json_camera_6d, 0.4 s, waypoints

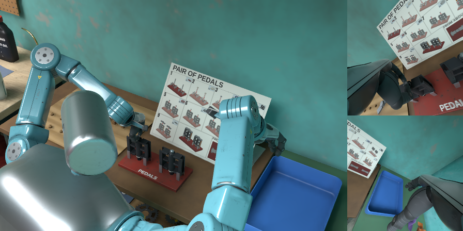R 213 107 1031, -1 80 61, 83 -33 45, 96, tips 15 -12 123, 21 106 124, 4 106 125. L -127 81 1464, -1 79 61, -28 58 -77, 2, tips 18 -34 106, 18 -57 107, 6 -45 63. Base. Camera 1067, 1 -80 -60
{"right": {"position": [0.213, 0.107, 1.031], "rotation": [-0.560, -0.507, 0.655, 0.829, -0.331, 0.452], "gripper": 0.096, "thumb": [0.015, -0.012, 0.123], "index": [0.021, 0.106, 0.124], "middle": [0.004, 0.106, 0.125]}, "left": {"position": [-0.127, 0.081, 1.464], "rotation": [0.960, 0.179, -0.214, -0.279, 0.580, -0.765], "gripper": 0.002, "thumb": [0.018, -0.034, 0.106], "index": [0.018, -0.057, 0.107], "middle": [0.006, -0.045, 0.063]}, "base": [0.000, 0.000, 0.000]}

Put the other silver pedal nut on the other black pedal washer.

{"right": {"position": [0.213, 0.107, 1.031], "rotation": [-0.559, -0.507, 0.656, 0.829, -0.331, 0.451], "gripper": 0.096, "thumb": [0.015, -0.012, 0.123], "index": [0.021, 0.106, 0.124], "middle": [0.004, 0.106, 0.125]}, "left": {"position": [-0.125, 0.081, 1.465], "rotation": [0.438, 0.547, -0.713, -0.899, 0.255, -0.357], "gripper": 0.000, "thumb": [0.019, -0.040, 0.104], "index": [0.020, -0.050, 0.103], "middle": [0.006, -0.045, 0.063]}, "base": [0.000, 0.000, 0.000]}
